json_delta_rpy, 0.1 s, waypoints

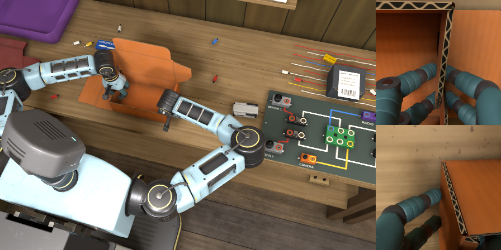R 463 -131 25, 31 10 -95, -2 99 10, 7, tips 18 -3 131, 19 20 130, -19 20 131, -19 -3 131. L 491 104 21, 4 0 -100, 0 100 0, 0, tips 18 6 130, 19 -7 130, -19 -1 129, -19 12 130. Base. Camera -65 -378 1181, 38 14 -91, 26 -96 -4

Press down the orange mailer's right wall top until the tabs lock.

{"right": {"position": {"x": 0.5, "y": 0.5, "z": -2.0}, "rotation": {"roll": 0.0, "pitch": 0.5, "yaw": -0.1}, "thumb": {"thumb_x": 0.0, "thumb_y": 0.3, "thumb_z": -0.2}, "index": {"index_x": 0.0, "index_y": 0.6, "index_z": -0.4}, "middle": {"middle_x": 0.0, "middle_y": -1.1, "middle_z": -0.1}, "ring": {"ring_x": 0.0, "ring_y": 1.1, "ring_z": -1.0}}, "left": {"position": {"x": 0.5, "y": 0.3, "z": 1.1}, "rotation": {"roll": 0.0, "pitch": 0.4, "yaw": -0.1}, "thumb": {"thumb_x": 0.8, "thumb_y": -14.0, "thumb_z": -7.0}, "index": {"index_x": 0.0, "index_y": 20.1, "index_z": -11.0}, "middle": {"middle_x": 0.0, "middle_y": 17.5, "middle_z": -10.7}, "ring": {"ring_x": 0.0, "ring_y": -19.9, "ring_z": -9.7}}, "base": {"forward": 0.1, "left": -0.4, "turn_left": 0.0}}
